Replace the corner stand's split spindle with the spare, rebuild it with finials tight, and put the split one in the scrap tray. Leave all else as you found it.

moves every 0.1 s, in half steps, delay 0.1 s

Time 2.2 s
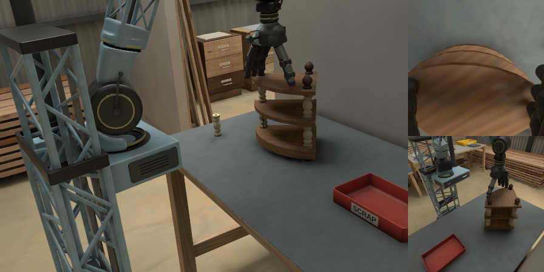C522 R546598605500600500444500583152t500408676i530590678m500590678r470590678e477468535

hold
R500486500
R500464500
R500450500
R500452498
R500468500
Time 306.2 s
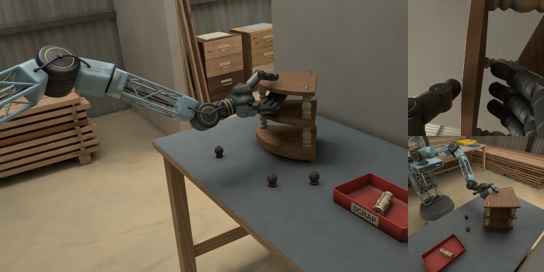C522 R549609604588487546512599505040t500466676i530530678m500530678r470530678e387566550

hold
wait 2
R479500488
R455500476
R430498463e450454519
R423498458
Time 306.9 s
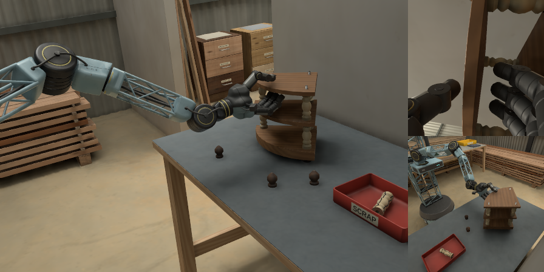C522 R544609602588487546512599506042t500466676i530532678m500531678r470532678e383563552

R431500459
R449500471
R474502485
hold
hold
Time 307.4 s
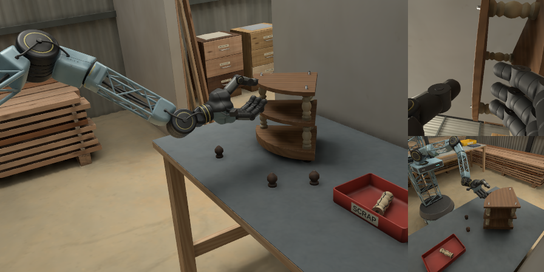C522 R530609594588487546512599505042t500466676i530532678m500531678r470532678e373555555

hold
hold
Rt500497501i500505501m500503501r500505501
Rt500484505i500520503m500517504r500520503
Rt500462506i500560498m500537505r500552501
Rt500448500i500576485m500550500r500578484
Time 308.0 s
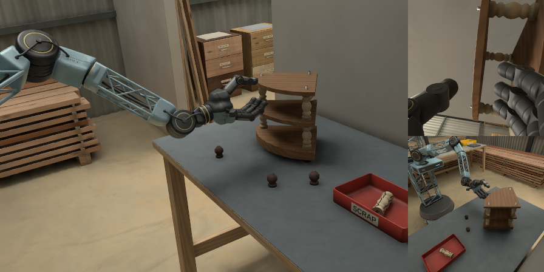C522 R530609594588487546512599505050t500462677i530538680m500536680r470538680e373555555

Rt500456496i500563480r500570476
Rt500473494m500525494
Rt500487496i500515490m500511497r500518487
Ri500510492m500506498
hold
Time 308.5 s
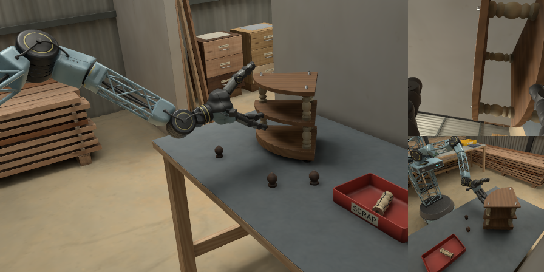C522 R530609594588487546512599505152t500410677i530617663m500588679r470622659e373555555

R493502491501500510500t500502499i500505496m500496500
R479506472505500526500t500507500m500492500
R467508457506502542500t500510500m500490500
R461514450507504550500t500510499m500490499e484386463
R463514448507508552500t500509499m500490499e491382453
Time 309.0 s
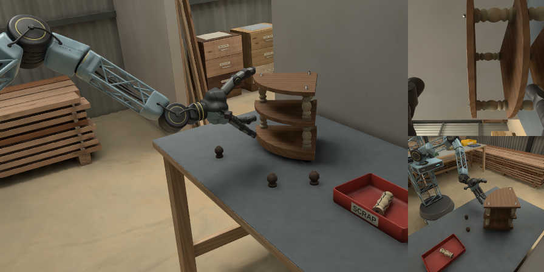C522 R525611588589502545493599509141t500416677i530625657m500581678r470624657e371544553

R461516448507508552500t500508500m500490500e504378437
R462514446507512554500t500507500m500490500e514372420
R460518442506514556500t500507500m500489500
R458518442506516558500t500507499m500488500
R458516440506518556500t500507499m500488500
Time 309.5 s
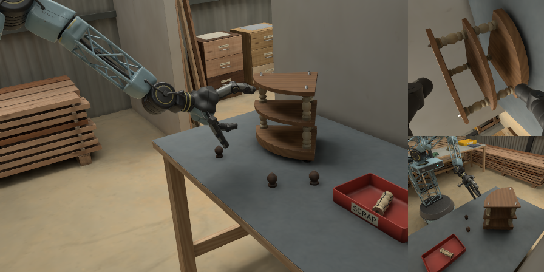C522 R515616575584538539453586519114t500427676i530625657m500564678r470624657e372515537

R458516438505520554500t500508499m500488500
R456518438505522554500t500508500m500489500
R453522432503524554500t500509500m500489500
R452522426504528556500t500509500m500489500
R446526423502530556500t500510500m500488500
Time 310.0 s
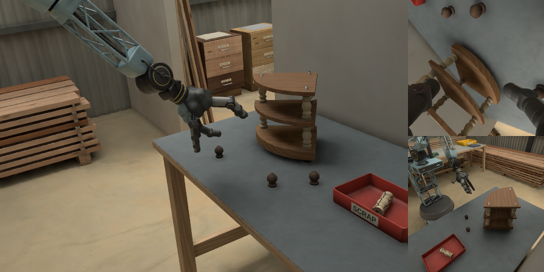C522 R503622559566570527425557535086t500438676i530625657m500547678r470624657e379494513

R441528416500532556500t500510500m500488500e539468410
R437532410499532554500t500510500m500495500e529478429
R435532410497532551500t500510500m500495500e525484445
R434534408496530545500t500511500m500496500
R436536408494528539500t500511500
